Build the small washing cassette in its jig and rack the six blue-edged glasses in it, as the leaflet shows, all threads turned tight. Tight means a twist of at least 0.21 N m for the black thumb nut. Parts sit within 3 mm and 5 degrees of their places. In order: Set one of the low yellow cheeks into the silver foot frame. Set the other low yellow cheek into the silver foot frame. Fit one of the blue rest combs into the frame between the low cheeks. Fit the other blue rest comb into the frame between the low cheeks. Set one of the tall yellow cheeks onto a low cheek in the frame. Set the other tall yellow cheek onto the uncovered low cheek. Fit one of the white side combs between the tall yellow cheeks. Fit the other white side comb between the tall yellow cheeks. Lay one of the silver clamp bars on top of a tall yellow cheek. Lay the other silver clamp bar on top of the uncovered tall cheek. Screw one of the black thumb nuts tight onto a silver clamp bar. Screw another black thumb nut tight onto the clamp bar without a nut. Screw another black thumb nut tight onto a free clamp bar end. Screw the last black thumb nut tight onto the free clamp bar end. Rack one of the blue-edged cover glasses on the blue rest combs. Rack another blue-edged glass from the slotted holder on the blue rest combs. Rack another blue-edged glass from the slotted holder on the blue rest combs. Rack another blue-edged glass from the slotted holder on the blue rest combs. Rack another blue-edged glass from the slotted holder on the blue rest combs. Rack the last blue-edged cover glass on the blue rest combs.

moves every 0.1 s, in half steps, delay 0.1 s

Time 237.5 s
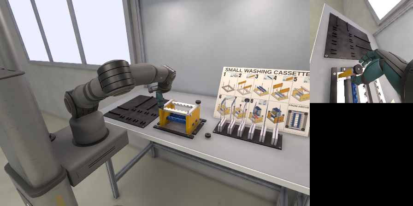C523 R499593457500600500478500598046t512510604i518568605m503568605e471529366

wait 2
Rt501506500i500494500m500494500
Rt502519500i501491501m500490501
Rt503525497i501482496m500483494
Rt503526495i500482495m501483493
Rt504528491i499482494m501483492
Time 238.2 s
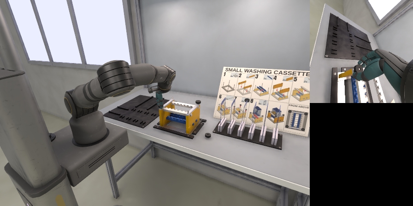C523 R499593457500600500478500597022t514523605i519558605m503558605e470529366

Rt503530489i498483494m501484492
Rt502531488i498483493
hold
hold
R499498502500538500500t502531487
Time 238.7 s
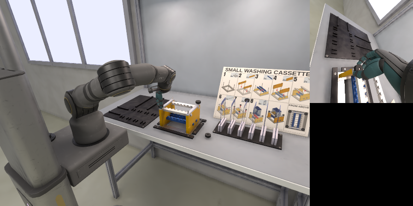C523 R499593457500600500478500597018t515524605i520555604m503555603e470529366

R499498502500576500500i497485494
R498500504500610500500
R498500504500624500500
R498500504502628501500
R499500502503624499500
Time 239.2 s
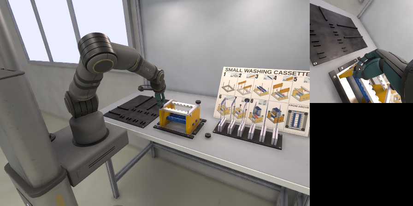C523 R499593457500600499531501595018t514524605i519555604m502555603e459512371

R501500503503600499500
R502500501501572498500
R502500501501548498500
R502496501501536498500
R502496501501530498500
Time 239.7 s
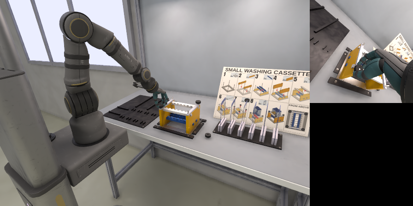C523 R499593458500600500578500563018t514524605i519555604m502555603e437493401

R500500500500530500500
R502500501500530500500e466502549
R502500501500530500500
R502500501500540500500
R502500501500566500500
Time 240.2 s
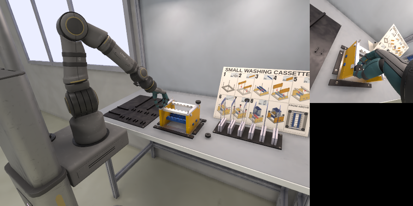C523 R499593458500600500589500546018t514525605i519555604m502556603e429493411

R502500501500594500500
R502500501501616498500
R502500501501612498500
R500500500501580498500
R500500500
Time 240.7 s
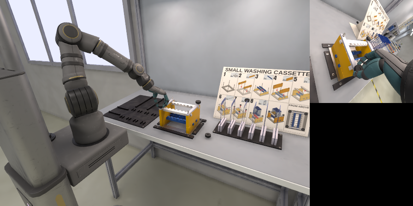C523 R499593458500600500599500486018t514525605i519555604m502555603e413501433

hold
R500500500
hold
hold
R502500501500540500500
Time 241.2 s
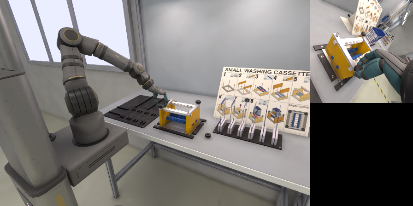C523 R499593458500600500596500474018t514525605i519555604m502556603e410505439

R503500499500582500500
R503500499500618500500e505580591
R503500499498632499500
R503500499498638499500
R501500498498638499500
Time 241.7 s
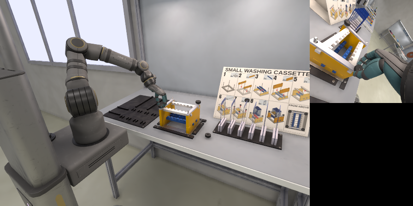C523 R499593458500600501566500425018t514524605i519555604m502556603e410515450

R501500498500640500500e592568555
R499500497499632502500
R499500497499598502500
R497500497499558502500
hold
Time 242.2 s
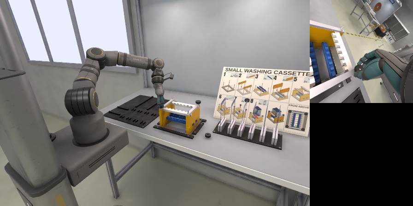C523 R500593458500600500489500401018t510525605i519555604m503556603e426528461

hold
R496498498
Rt508530487
hold
R496498498500508500500
R496498498500544500500t509530488
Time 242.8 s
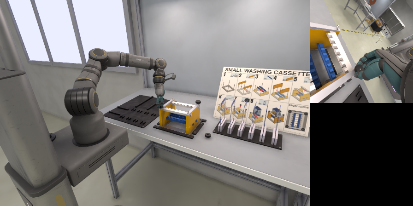C523 R500593458500600500483500402018t509525605i520555604m503556603e429529461

R496498498499580502500
R496498498499578502500
hold
hold
hold
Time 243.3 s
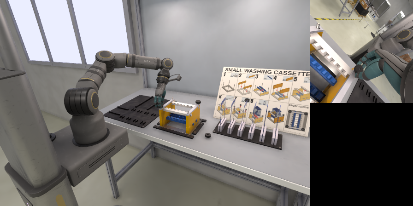C523 R500593457500600500448500414018t507525605i519554604m503555603e436532462

R498498499500504500500
hold
hold
Rt509523493i498489496m501488495
Rt503508499i499496499m500496499
Rt500499500i500501500m500501500
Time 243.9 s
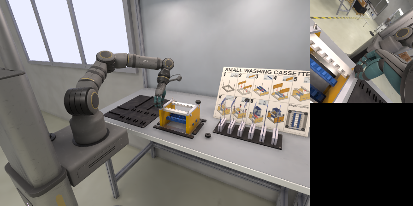C523 R500593457500600500446500416018t506524605i519554604m504556603e437532462

Ri500502500
Rt501499500i500502500m500502500
Rt501499500i500502500m500502500
Rt502494499i500506500m500506500
Rt504486498i499513501m500512501
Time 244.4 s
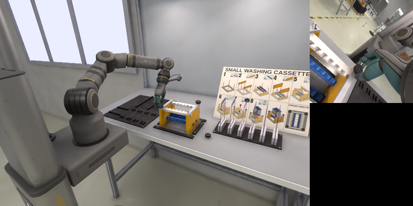C523 R499593457500600500446500416024t507521605i520558604m503558603e437532462

Rt504489499
Rt504494500i499506501m500505501
Rt502500501i499500501m500500501
Rt502501500i499498500
R500500500500492500500t501501500
R500500500500456500500m500499500e468486499
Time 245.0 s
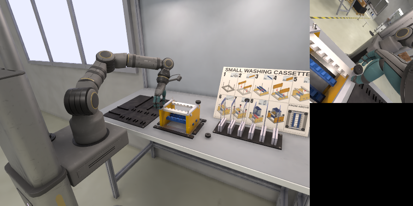C523 R499593457500600500446500416044t512511604i518568605m503568605e437532462

R502500501500414500500
R499500502500378500500
R499498502500360500500e392450478
R499498502498354499500
R499498502498352499500
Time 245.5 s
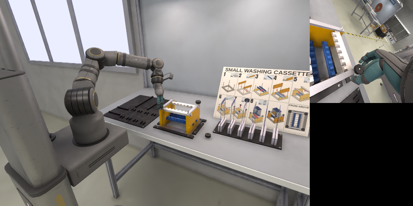C523 R499593458500600501505501400043t512511604i518567605m503567605e425528461

R499500502498352499500e415420429
R497500501498358499500
R497502501500394500500
hold
hold
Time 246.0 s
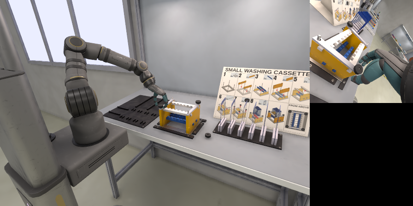C523 R499593458500600500581500441043t512511604i518567605m503567605e410513448

hold
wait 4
R503498499
R505498498
hold
hold
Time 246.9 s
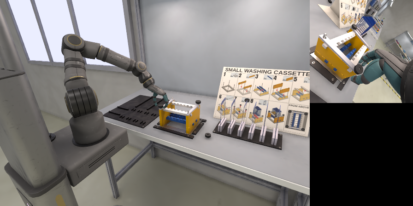C523 R499593458500600500584500446043t512511604i518567605m503567605e409511446

hold
hold
R503500499
hold
R505500498
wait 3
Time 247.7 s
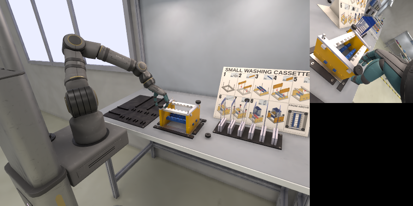C523 R500593457500600500584500446043t512511604i518567605m503567605e410511446

hold
Rt502513500i500489500m500488500
Rt502521500i501487500m500486499
Rt503526496i500482496m500483494
Rt504528492i500482494m501483492
Rt504531488i499483493m501484491
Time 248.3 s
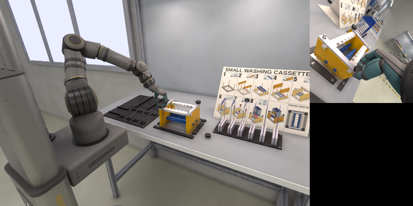C523 R500593458500600500584500446019t514523605i519554604m503554603e410511446

Rt502532488i498483493m501484491
hold
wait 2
R501498498498538499500i499484492
R503498499498578499500
R503498499498612499500
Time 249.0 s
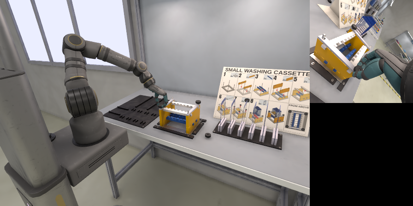C523 R500593458499600500583501444018t514522606i518552603m504553603e410512447

R502500496498620499500
R500500496498592499500
R496500494498556499500
R495498496
Re506498501
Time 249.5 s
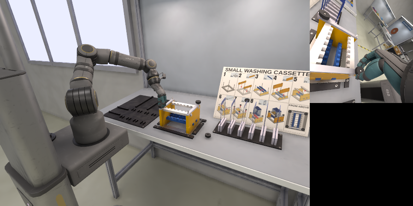C523 R501593458500600500534500406017t503523605i518550602m505555603e418523458

hold
hold
hold
hold
hold
hold
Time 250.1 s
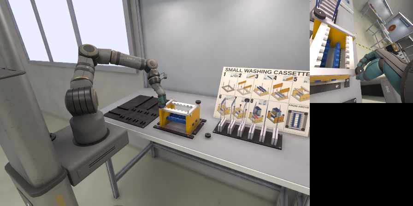C523 R501593458500600500531500405018t503523605i518550602m505556603e419523458

Rt507517496i499493497m499491496
Rt499500500i500499500m500499500
Rt500499500i500501500m500501500
Rt501498500i500502500m500501500
Rt501499500i500502500m500502500
Rt501498500i500503500m500502500
Rt505490499i499511501m500509501
Rt507488499i499519501m499513501
